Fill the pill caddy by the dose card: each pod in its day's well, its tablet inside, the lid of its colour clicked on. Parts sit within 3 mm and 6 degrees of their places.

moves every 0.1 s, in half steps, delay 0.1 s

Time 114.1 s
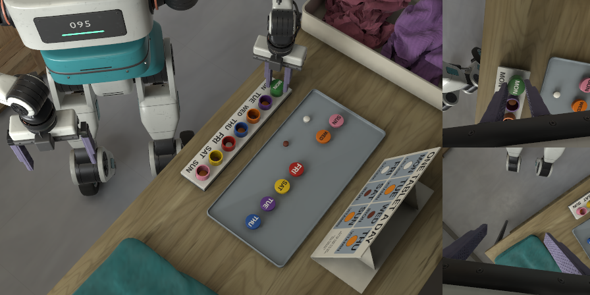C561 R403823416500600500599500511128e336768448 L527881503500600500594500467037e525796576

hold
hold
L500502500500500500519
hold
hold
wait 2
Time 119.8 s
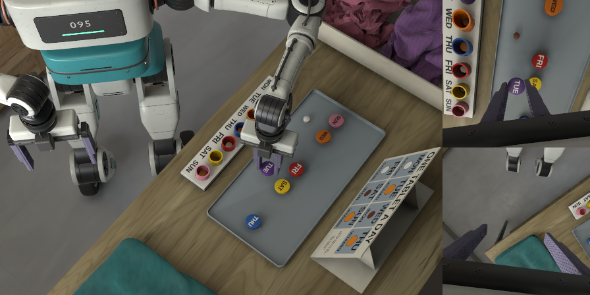C561 R403823416500600500599500511128e336768448 L518876445501600499594499466037e542810517

L501488609503498502500
L501492609
L499494610
L500498611
L500500604e473478609
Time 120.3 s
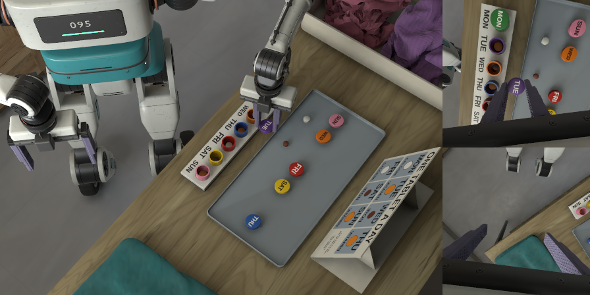C561 R403823417500600500599500511128e336768448 L518874478500600500595500467037e541802546

L500502594e465484602
L500502575
L500504553
L500508529
L499512512
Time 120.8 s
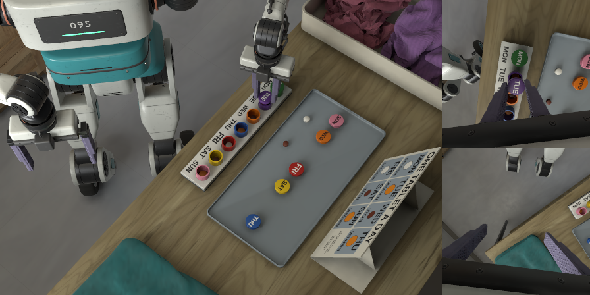C561 R403823417500600500599500510128e336769448 L518875492500600500594500467037e533798565

L501510503
hold
L501502498
hold
hold
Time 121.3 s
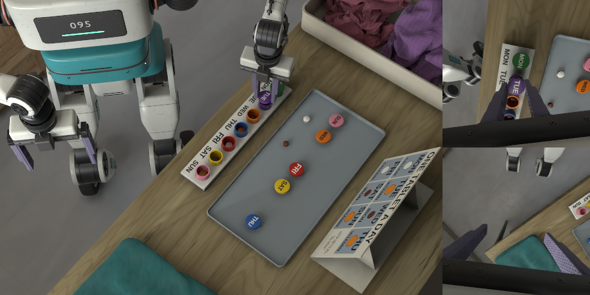C561 R403823416500600500599500511128e336769448 L518876492500600500594500467037e533798565

L502506501
L502514501
L502520501
L500520500
L500522500
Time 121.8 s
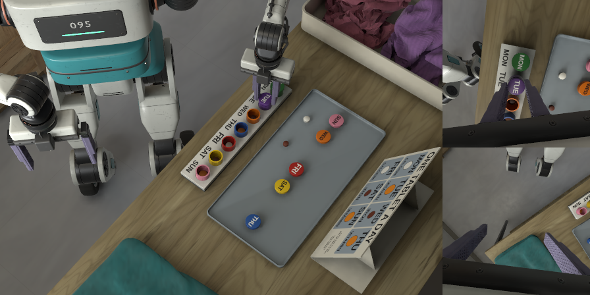C561 R403823417500600500599500511128e336769448 L519880493500600500594500467037e533798565

L500524500
L500524500
L500522500
hold
L500518500
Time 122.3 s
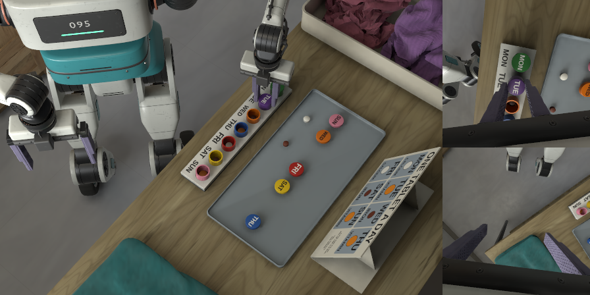C561 R402823417500600500599500511128e336769448 L518881493500600500595500467037e533797564

L500514500
L500500500
L500486500
L500484500
Le499506504
hold
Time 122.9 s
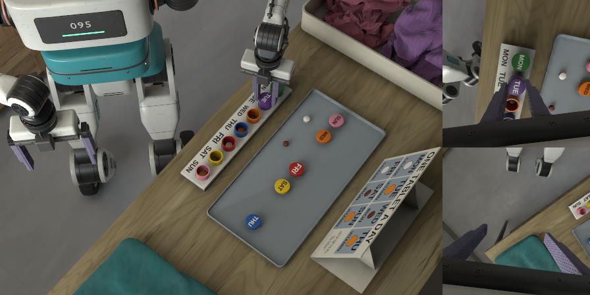C561 R403823417500600500599500511128e336768448 L518879493500600500595500467037e533798565

hold
hold
L500508500
L500516500
L500512500
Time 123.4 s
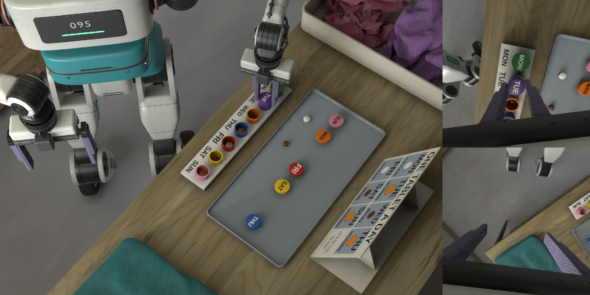C561 R403823417500600500599500511128e336768448 L518881493500600500594500467037e533798565

hold
hold
L500502500500500500519
hold
hold
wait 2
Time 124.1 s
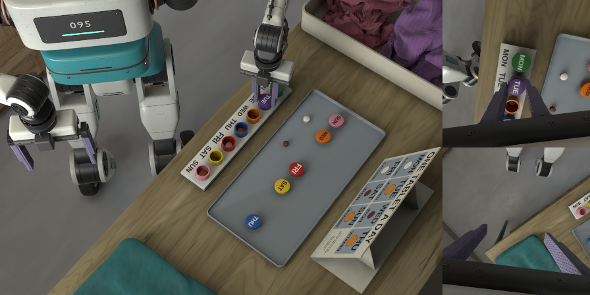C561 R403823417500600500599500511128e336768448 L518881493500600500595500467054e533798565

hold
hold
hold
L504480498
L512462493
L537466474
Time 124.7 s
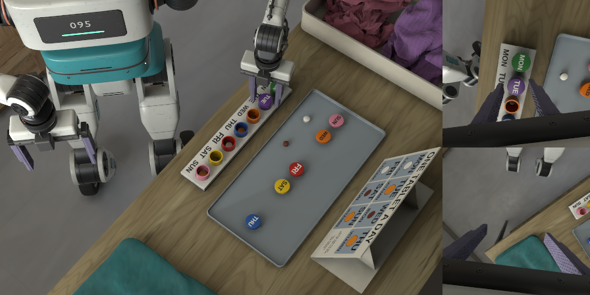C561 R403823416500600500599500511128e336768448 L519878492500600500595500467056e533798565

L562484457
L578502449
L579512447
L580516445
L581520448
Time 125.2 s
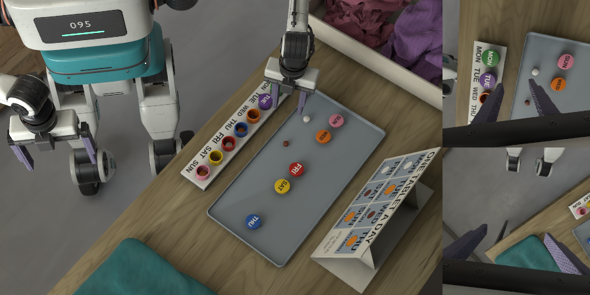C561 R403823417500600500599500511128e336768448 L537877480499600501594501467056e539800553

L578522449
L572524454
L556520463
L538514475
L519506486
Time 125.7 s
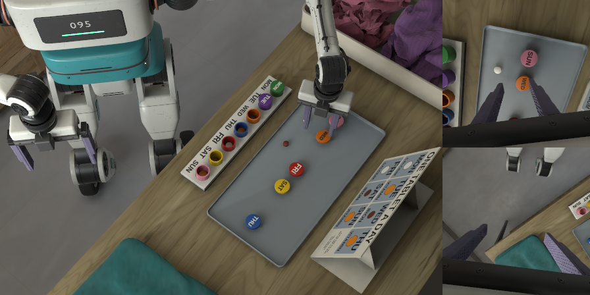C561 R403823416500600500599500511128e336768448 L556882468499600501594501467056e542804541

hold
hold
hold
L502512501
L502524501
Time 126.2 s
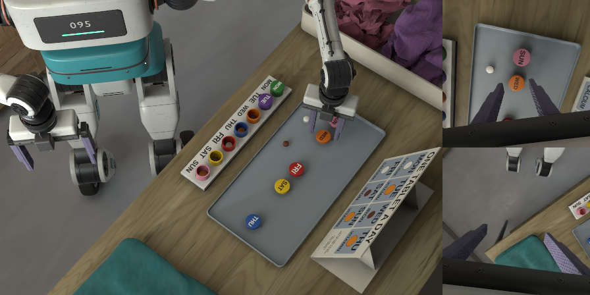C561 R403823416500600500599500511128e336768448 L557883468500600500595500467056e542804540

L502524501
L502518501
hold
L500502500
hold
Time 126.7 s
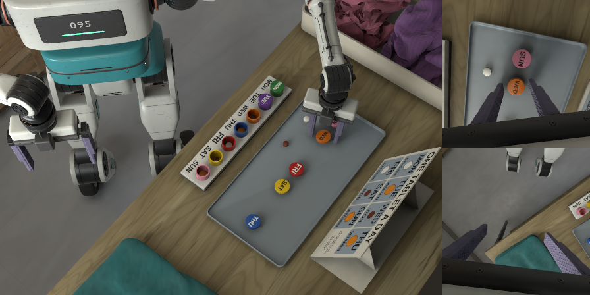C561 R403823417500600500599500511128e336768448 L557887468500600500594500467056e542804540

hold
L500500500500500500460
L500500500500500500460
L500500500500500500460
hold
L500500500500500500460
L500500500500500500490
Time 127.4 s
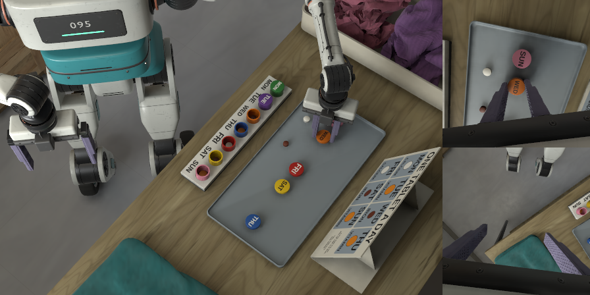C561 R403823416500600500599500511128e336768448 L557887468500600500594500467037e542804540

L496488502500500500490
L489466505500500500490
L466454511
L433458520e495496533
L411466529
